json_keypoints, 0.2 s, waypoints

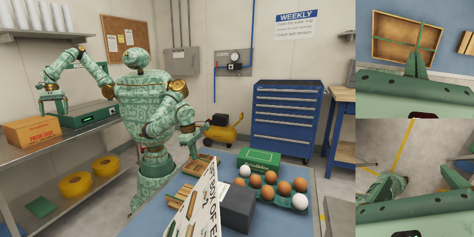R 436 -364 247, 29 15 -94, 43 -90 -1, 110. L 440 408 66, 5 20 -98, 96 -30 -1, 2. Base. Camera 1186 586 501, -90 -30 -31, -30 95 -6
{"right": {"points": [400.5, -382.4, 359.8, 408.0, -305.5, 247.3, 463.7, -423.0, 245.8]}, "left": {"points": [433.4, 383.8, 183.6, 450.3, 404.3, 66.1, 429.4, 410.8, 66.3]}, "base": [0.0, 0.0, 0.000]}

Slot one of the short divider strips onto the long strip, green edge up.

{"right": {"points": [399.8, -381.9, 360.1, 408.1, -305.7, 247.2, 463.8, -423.2, 246.8]}, "left": {"points": [433.9, 384.8, 176.0, 450.2, 405.7, 58.5, 431.1, 411.6, 58.6]}, "base": [-0.1, 0.1, 0.000]}
